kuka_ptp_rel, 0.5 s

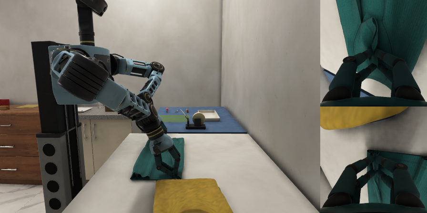R joints 82 59 -118 125 -144 60 87, 427 -208 810, 42 0 -91, -91 0 -42, 0, tips 18 -5 132, 19 11 131, -19 12 130, -19 -4 131. L joints 83 41 -124 134 32 -74 110, 353 125 817, 42 0 -91, -91 0 -42, 0, tips 19 9 131, 19 -7 132, -19 0 130, -19 16 130. Torso joints 703. Base. Camera 476 -994 1173, -11 98 -17, 99 11 -3

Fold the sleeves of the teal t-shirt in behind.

R: PTP_REL {A1 -0.21, A2 -0.03, A3 -0.03, A4 0.07, A5 -0.29, A6 0.05, A7 0.21}
L: PTP_REL {A1 -0.04, A2 0.13, A3 0.23, A4 0.16, A5 1.23, A6 0.15, A7 -0.49}
